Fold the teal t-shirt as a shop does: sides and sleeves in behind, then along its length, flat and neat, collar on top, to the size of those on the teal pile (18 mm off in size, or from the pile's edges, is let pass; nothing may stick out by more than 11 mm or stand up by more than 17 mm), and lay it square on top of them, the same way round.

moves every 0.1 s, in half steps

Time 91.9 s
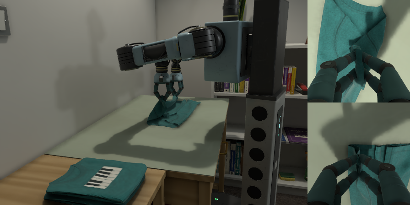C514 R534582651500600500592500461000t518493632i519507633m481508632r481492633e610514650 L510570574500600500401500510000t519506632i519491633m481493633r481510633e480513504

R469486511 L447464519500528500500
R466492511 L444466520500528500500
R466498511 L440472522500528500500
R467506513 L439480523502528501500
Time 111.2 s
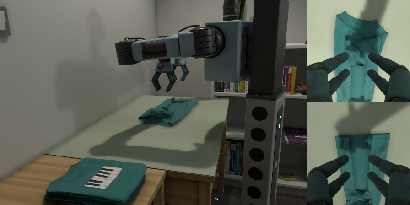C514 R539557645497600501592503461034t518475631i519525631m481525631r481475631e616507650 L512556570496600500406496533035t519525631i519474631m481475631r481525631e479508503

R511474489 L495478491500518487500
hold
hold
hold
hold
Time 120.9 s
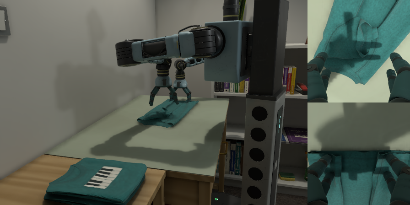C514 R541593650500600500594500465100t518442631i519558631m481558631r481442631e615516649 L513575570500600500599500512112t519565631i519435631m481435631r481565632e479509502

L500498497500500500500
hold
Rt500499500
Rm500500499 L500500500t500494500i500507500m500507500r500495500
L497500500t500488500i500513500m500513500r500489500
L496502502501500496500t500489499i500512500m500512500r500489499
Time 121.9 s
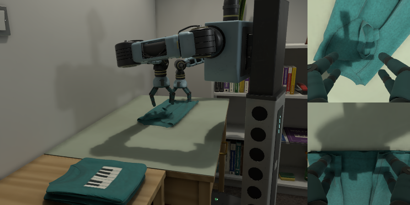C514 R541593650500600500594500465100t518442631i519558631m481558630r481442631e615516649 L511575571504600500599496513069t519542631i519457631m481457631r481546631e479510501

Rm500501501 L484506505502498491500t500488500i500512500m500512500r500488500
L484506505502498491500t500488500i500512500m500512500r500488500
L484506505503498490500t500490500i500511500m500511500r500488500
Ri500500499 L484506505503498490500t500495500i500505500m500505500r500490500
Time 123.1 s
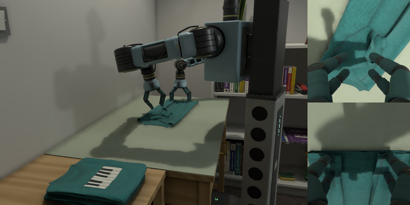C514 R541593650500600500594500465100t519442631i519558631m481558631r481442631e615516649 L502579575521598503596478516036t519526631i519474631m481474631r481527631e479514498

L486504505502498491500
L486504505502498491500
Rt500501500 L488504503501498493500
L490504503501498493500
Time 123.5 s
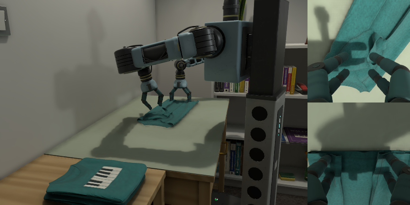C514 R541593650500600500594500465100t518442631i519558631m481558631r481442631e615516649 L500579576526596504595474517037t519527631i519474631m481474631r481527631e479515498

Rm500500501 L494508501
L497514500
L500522500
L501528498e502504504
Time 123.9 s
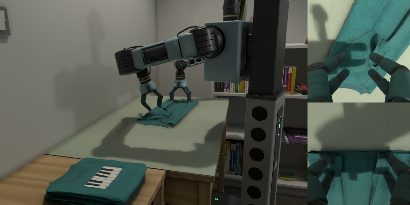C514 R541593650500600500594500465099t519442631i519558631m481558631r481442631e615516649 L500582576528596504594472517037t519527631i519474631m481474631r481527631e479517498

L501530498
L501532498
Rt500499500 L501532498
L500532497
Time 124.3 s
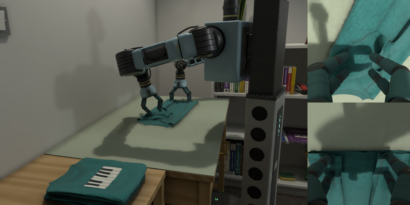C514 R541593650500600500594500465100t519442631i519558631m481558631r481442631e615516649 L500587576528596504595472517037t519527631i519474631m481474631r481527631e480518499

L500528497
L501522498
Rm500499499 L501514498
Rt500501500 L501508498
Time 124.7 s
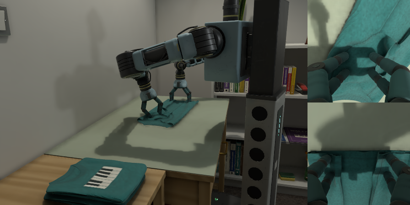C514 R541593650500600500594500465100t519441631i519558631m481558631r481442631e615516649 L500591576528596504595472517037t519527631i519474631m481474631r481527631e480519499

Rm500500499
hold
Li500499500
Rt500500501
Rm500500501 Lm500499500
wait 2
L504500498499500504500t500512500i500485500m500485500r500512500
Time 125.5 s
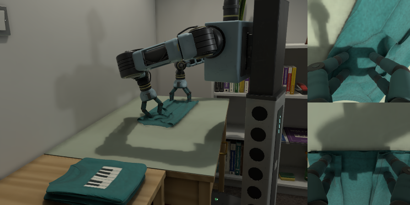C514 R541593650500600500594500465100t519442632i519558631m481558631r481442631e615516649 L500591576527596504595472517037t519527631i519474631m481474631r481527631e480520499

L507500501498500509500t500524500i500469499m500469499r500524500
Ri500498500m500499500r500502500 L510502500499500512500t500531500i500456496m500456496r500531500
Rt500503500i500493501m500493501r500508501 L510504500497500513500i500457493m500458493
Rt500507501i500487502m500488502r500513502 L507508498499500512500i500464491m500466491
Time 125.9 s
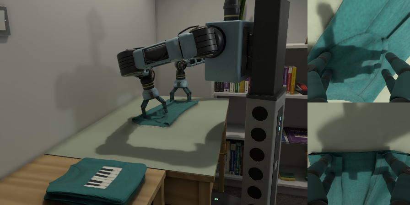C514 R541592650500600500594500465095t518443632i519555631m481554632r481446631e615516649 L502590576520598504596480517106t519558631i519436630m481435629r481557632e480518501

Ri500489502r500511502 L507510498497500510500i500476491m500478492
Ri500494501m500494501r500506501 L507506498498500509500m500489495
Rt500501500i500498500m500499500r500502500 L508504499498500509500i500496498m500498499
Rt500499499i500500499m500501499r500499499 L511502499499500507500i500503501m500504502
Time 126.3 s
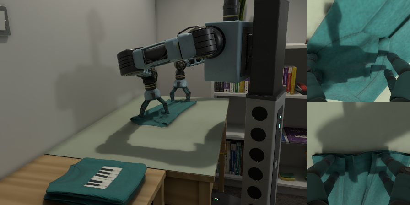C514 R541592650500600499594500465085t518448632i519549632m481549633r481451632e615516649 L502591576515599503597485517112t519560631i519420623m481421624r481559631e481518502

Ri500501499m500502499r500498499 L513500500499500507500i500508504m500509504
L510500500498500506500i500511505m500511505
L510500500498500506500t500496501i500515507m500514507r500495501
L510500500498500506500t500491502i500520508m500519508r500488502
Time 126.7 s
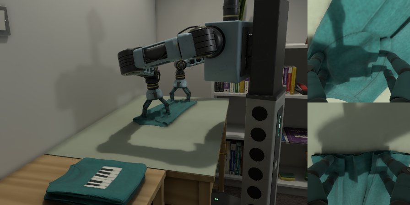C514 R541592650500600500594500465087t518447632i519550631m481550632r481450632e615516649 L504592577511599502598489517110t519558632i519432629m481432630r481557632e481518503

L510502500t500489502i500522507m500522507r500484502
Ri500501500 L513502500500500503500t500493501m500516504r500489501
L513504500500500503500t500498499i500509501m500509501r500496500
L513504500t500501499i500503500m500503500r500502499
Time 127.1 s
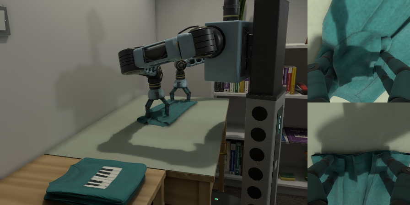C514 R541592650500600500594500465087t518447632i519550631m481550632r481450632e615516649 L505591577508600501598492517087t519550632i519446633m481446634r481545633e481517505

L510504500499500502500i500500499m500500499r500504499
L510502500i500500499m500500499
L510502500500500500500t500501499i500500499m500500499r500503499
L510502500i500500499m500500499r500503499
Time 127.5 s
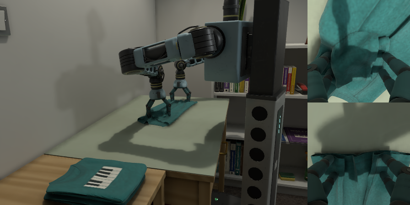C514 R541592650500600500594500465087t518447632i519550631m481550632r481450632e615516649 L507592577506600501598494517091t519551632i519444632m481444632r481549632e481517506

Rr500499500 L510502500502500501500
L510502500t500508500i500497499m500497499r500509499
L510500500499500502500t500509500i500495499m500495499r500509499
L510500500
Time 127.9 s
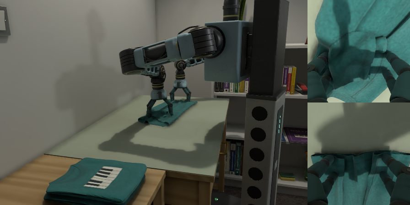C514 R541592650500600500594500465087t518447632i519550631m481550632r481449632e615516649 L508592577506600501598494517103t519559631i519440631m481440631r481557631e482517506

Li500497500m500497500r500504500
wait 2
L501500498
Lm500501500
Li500501501
hold
L501492498502504501500t500506500i500495500m500495500r500506500
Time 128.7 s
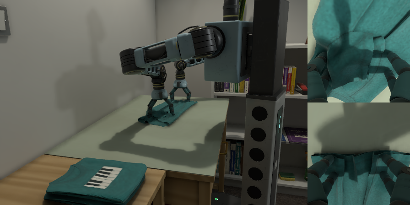C514 R541592650500600500594500465087t518447632i519550631m481550632r481449632e615516649 L509592577505600500598495517106t519561631i519438631m481438631r481560631e482517507

L501478498502510501500i500494500m500494500
L500462497502516501500i500494500
L500448497500522503500i500499500m500499500
L501440496500528503500
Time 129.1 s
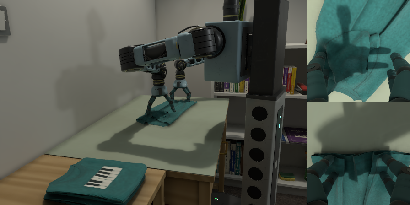C514 R541592650500600500594500465087t518447632i519550631m481550632r481449632e615516649 L509586577504600501600496508112t519566631i519432631m481433631r481566631e481515507

L504434495500532503500i500502500
L505434491500534503500
L504436488500534503500
L505440487500536503500
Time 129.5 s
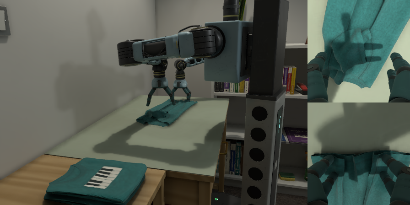C514 R541592650500600499594500465087t518447632i519550631m481550632r481449632e615516649 L509576576502600501599498490112t519566631i519434631m481434631r481566631e480510506

L505444487499536502500
L507450485499534502500
L507456485500532503500
L505464484500528503500
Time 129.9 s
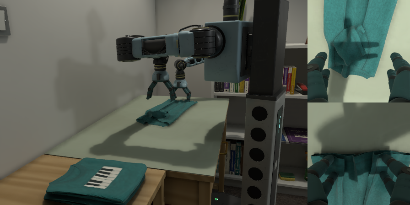C514 R541592650500600499594500465087t518447632i519550631m481550632r481449632e615516649 L510568574501600500596499471112t519566631i519434631m481434631r481566631e479505504

L505472484500526503500
L505480487499520502500
hold
hold
